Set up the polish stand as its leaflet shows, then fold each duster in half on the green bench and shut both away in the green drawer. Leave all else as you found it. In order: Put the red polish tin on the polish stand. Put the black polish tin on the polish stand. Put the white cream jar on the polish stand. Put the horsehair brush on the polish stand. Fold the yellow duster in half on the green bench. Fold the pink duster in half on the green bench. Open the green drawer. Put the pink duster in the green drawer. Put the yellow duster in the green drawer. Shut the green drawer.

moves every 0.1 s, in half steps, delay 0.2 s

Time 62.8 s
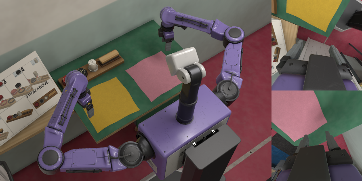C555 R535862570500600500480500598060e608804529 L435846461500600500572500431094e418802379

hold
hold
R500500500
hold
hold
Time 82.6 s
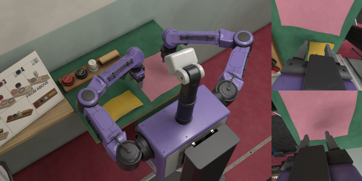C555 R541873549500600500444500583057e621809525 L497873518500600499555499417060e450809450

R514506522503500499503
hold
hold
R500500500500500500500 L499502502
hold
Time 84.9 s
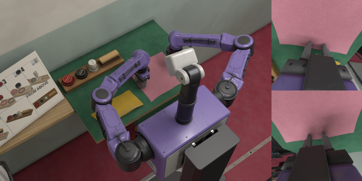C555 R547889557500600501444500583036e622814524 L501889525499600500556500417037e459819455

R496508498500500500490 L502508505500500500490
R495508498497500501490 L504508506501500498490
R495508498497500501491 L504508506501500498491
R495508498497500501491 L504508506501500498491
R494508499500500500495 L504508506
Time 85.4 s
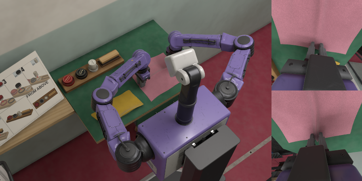C555 R547889556500600500444500583008e622814525 L502889525500600500556500417009e459819455

L505508504500500500495
hold
L503508503
hold
hold
L501492503
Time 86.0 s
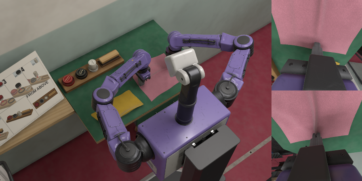C555 R547889556501600501444500583003e621814525 L502889526499600500556501417000e460819456

L500480500500500500540
L496478498500500500540
R498508499 L491482496500500500540e487494494
L492492499499500497526
L494500499
L496510500
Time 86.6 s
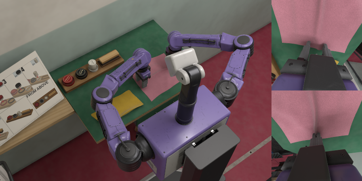C555 R547889556500600501444500583003e622814525 L502886525499600500556501417058e458817455

L497516501
L499522502
L499524502500500500488
L501520503
L501512503500500500487
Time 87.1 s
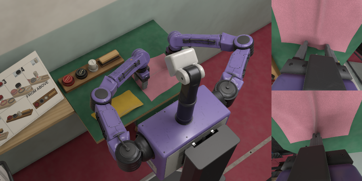C555 R547889556500600501444500583003e622814525 L501888525500600500556500417059e458819455

hold
L501510503500500500490
L503510503500500500490
L503510503500500500490
L505510504500500500490
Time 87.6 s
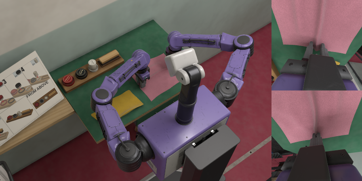C555 R547889556500600501444499583003e621814525 L501889525500600500556500417027e459819455

L504510506500500500491
L504510506500500500491
L504510506501500498491
hold
L504510506501500498500
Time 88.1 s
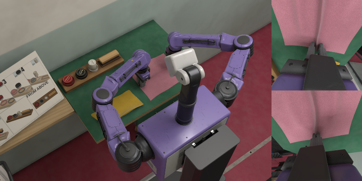C555 R547889556500600501444499583003e621814525 L502889525499600500556500417018e460819455

hold
L503510503500500500495
hold
hold
hold
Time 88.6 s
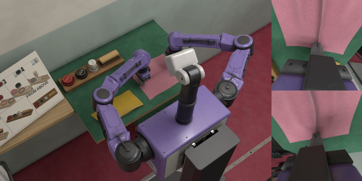C555 R547889556500600501444499583003e622814525 L502889526499600500556500417003e460819456

hold
R498480499 L501482503
R497452501 L499452502e492476499
R494412508e508488497 L493412506e491458496
R490380513e498470499 L487378509e496442498
R481362522 L478360519e504438500
R473362531 L474362528498498499500e515438500
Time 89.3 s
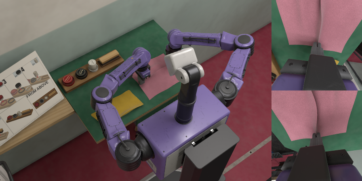C555 R546882557500600500444500583003e622812524 L502882527499600500556500417003e458814455

R478398525498498499500 L479398521
R490446508 L492446507
R511504481 L511504481
R529548456 L529546456
R542574438 L542572438e466526487
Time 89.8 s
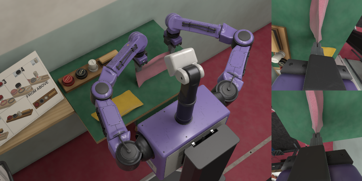C555 R543862560500600500444500583003e619806525 L498862530500600499557500418003e460806455

R549584426 L551582426
R553582421 L553586421
R554582419 L554582419
R552572425 L552574425e484526493
R546562433 L546562433e489522495
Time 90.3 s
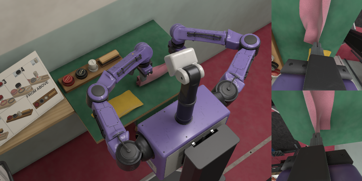C555 R551875549500600500444500583003e630811519 L506875518500600500557500418003e454810453

R537548442 L537548442e491522496
R530536452 L530536452
R519522467 L521522468
hold
hold
